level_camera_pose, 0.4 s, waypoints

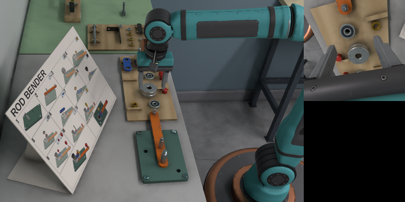R 71 797 992, 0 100 0, -99 0 -12, 66. Camera 899, 6 66 75, 100 -9 0
R518699498500600500401500488066

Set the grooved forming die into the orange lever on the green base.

R515706512500600500401500486066
